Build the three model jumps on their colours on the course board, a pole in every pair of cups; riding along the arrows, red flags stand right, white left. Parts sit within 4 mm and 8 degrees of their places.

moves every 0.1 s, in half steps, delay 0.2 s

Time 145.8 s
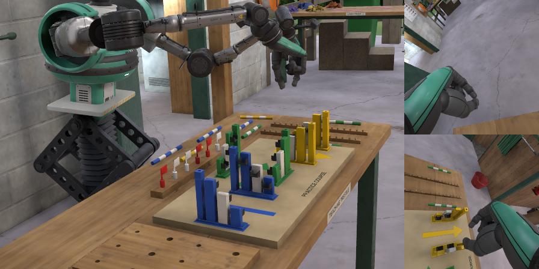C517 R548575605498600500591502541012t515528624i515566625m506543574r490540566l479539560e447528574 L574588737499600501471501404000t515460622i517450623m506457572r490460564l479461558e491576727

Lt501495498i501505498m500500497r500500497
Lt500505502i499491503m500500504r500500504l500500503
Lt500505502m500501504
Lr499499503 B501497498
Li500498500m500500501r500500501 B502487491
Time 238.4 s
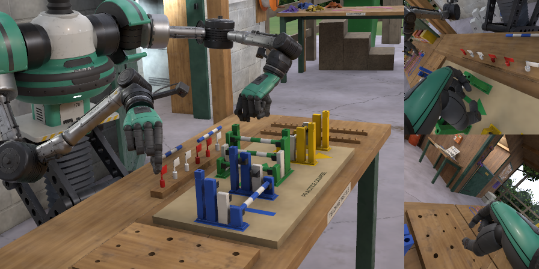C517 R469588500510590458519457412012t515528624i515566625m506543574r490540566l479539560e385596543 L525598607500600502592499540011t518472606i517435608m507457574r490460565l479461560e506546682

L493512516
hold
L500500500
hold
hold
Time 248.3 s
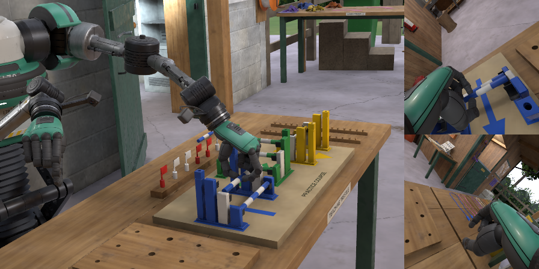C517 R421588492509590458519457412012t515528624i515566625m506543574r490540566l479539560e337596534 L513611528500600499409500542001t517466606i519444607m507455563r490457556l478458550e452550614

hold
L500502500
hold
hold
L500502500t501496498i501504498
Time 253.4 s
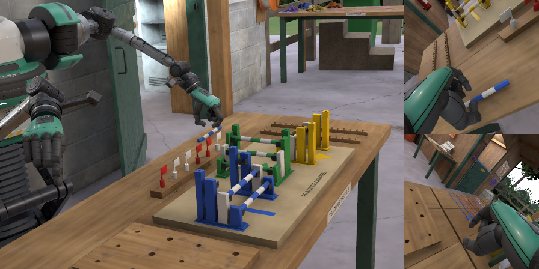C517 R421588492509590458519457412012t515528624i515566625m506543574r490540566l479539560e337596534 L494625684499600500410499544012t517472606i518434608m507457574r490460566l479461559e405536722

L504528503
L501530502t500498500i500503500
L500524500t500499500i500501500
L499516498t500496499i500504499m500500498r500500498l500500499
L500510500t500499500i500501500m500500501r500500501l500500501
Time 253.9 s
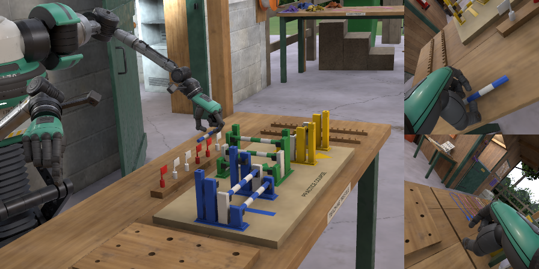C517 R421588492509590458519457412012t515528624i515566625m506543574r490540566l479539560e337596534 L495631684499600500411499545010t517471606i518436608m507457574r490460566l479461559e409537721

Lt500499500i500502499m499500500r499500500l501500500
Lt501497499i501504499m500500498r500499498l500499498
Lt500497499i500503499m500500497r500500497l501500497
Lt500496499i500504499m500500497r500500497l501500497
Lt500496499i500503499m500500497r500500497l501499498
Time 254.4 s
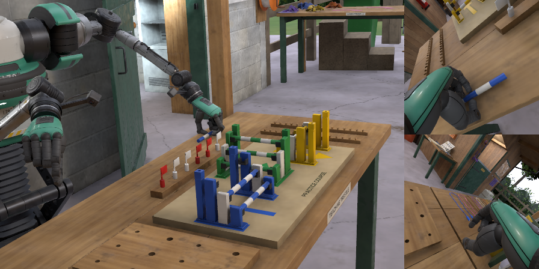C517 R421588492509590458519457412012t515528624i515566625m506543574r490540566l479539560e337596534 L495633684499600500411499545005t518468605i518439606m506457572r490459564l479460558e409537721

Li500503500m500500497r500500497l500500498
Li500503500m500500497r500500497l500500498
L500496500t500497500i500504500m500500497r500500497l500500498
L500492500m500500497l500499498
L500476500t501496499i501504499m500500497r500499498l500499498
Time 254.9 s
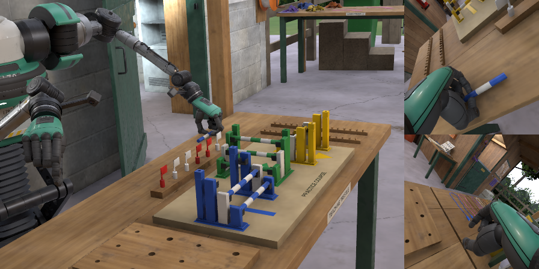C517 R421588492509590458519457412012t515528624i515566625m506543574r490540566l479539560e337596534 L495632684499600500411499545001t518465605i519442606m506457567r490460560l479460554e409537721

L499458498t501495498i501505498m500499498l500499498e478496505
L498432492m500499498r500499499e472490506
L500412484m500499499r499499499l500499499e473484506
L502402467e481480503
L502404446r500499499e491486500
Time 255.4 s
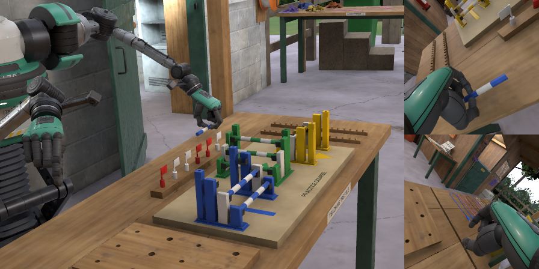C517 R421587492509590458519457412012t515528624i515566625m506543574r490540566l479539560e337596534 L495619683499600500411499545001t518465606i519443607m506456563r490458557l478459551e403535722

L506416424
L507432409
L508448398
L506462391
L506474387500502500500
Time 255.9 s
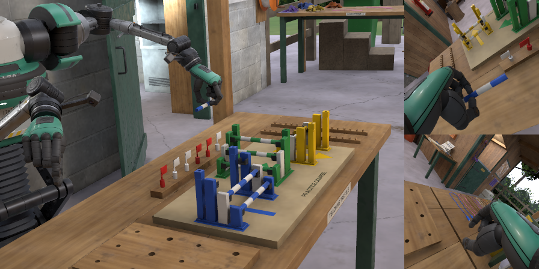C517 R421588492509590458519457412012t515528624i515566625m506543574r490540566l479539560e337597534 L496599665499600500410499545001t518465606i519443607m506455563r490458556l478458551e408532721

L507484384
L509492383
L509496383
L507500384
L507498384
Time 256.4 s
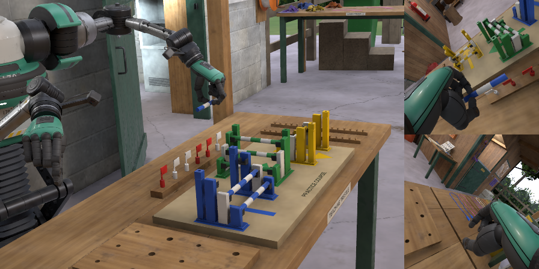C517 R421588492509590458519457412012t515528624i515566625m506543574r490540566l479539560e337597534 L499594632499600501411499545001t518465606i519443607m506455563r490458556l478458551e429534712

L508498386
L508498386
L507500384
L507500384e562512409
L507500384e554506404
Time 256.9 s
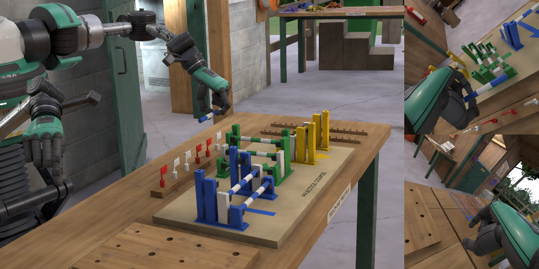C517 R421588492509590458519457412012t515528624i515566625m506543574r490540566l479539560e337597534 L501594601499600501411499545001t518465606i519443607m506455563r490458556l478458551e450539692

L507496384e547502399
L507500384
L510498385
L508500386
L507498384
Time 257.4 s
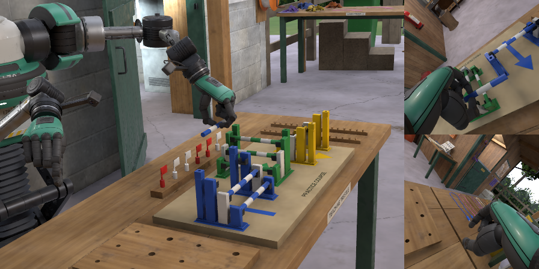C517 R421588492509590458519457412012t515528624i515566625m506543574r490540566l479539560e337596534 L503594570499600501411499545001t518465606i519443607m506455563r490458556l478458551e461541664

L507498384
L508500386e491500384
L508510395e482502389
L507518409e477506403
L505530443
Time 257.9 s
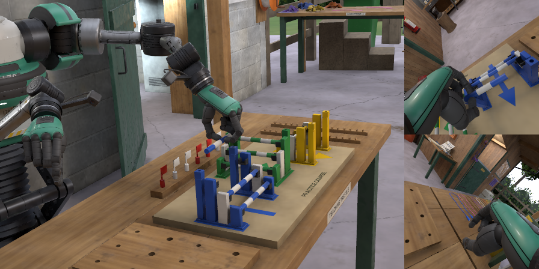C517 R421588492509590458519457412012t515528624i515566625m506543574r490540566l479539560e337596534 L505594543499600501411499545001t518465606i519443607m506455563r490458556l478458551e461542633

L504532475
L504522495
hold
hold
hold
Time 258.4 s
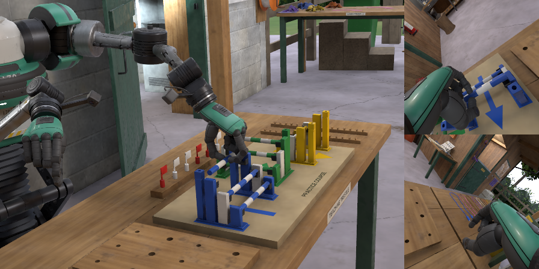C517 R421588492509590458519457412012t515528624i515566625m506543574r490540566l479539560e337596534 L506601532500600501411499545001t518465606i519443607m506455563r490458556l478458551e458544624

L503504501
L507508501
L504510500
L502512499
L500516500502502499500
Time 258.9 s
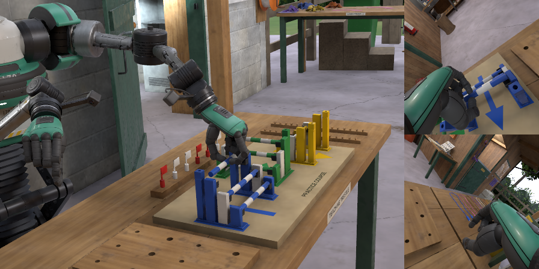C517 R421588492509590458519457412012t515528624i515566625m506543574r490540566l479539560e337597534 L507602532500600501411500545001t518465606i519443607m506455563r490458556l478458551e457545624

L500518500
L498518501
L498516501
L500510500
hold
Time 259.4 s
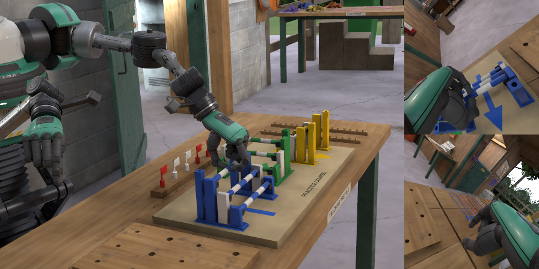C517 R421588492509590458519457412012t515528624i515566625m506543574r490540566l479539560e337597534 L507607532500600501411500546001t518465606i519443607m506455563r490458556l478458551e457547623

hold
Lt500496499
L500502500t500499500i500501500
Lt500501500i500499500
L501500502t500501500
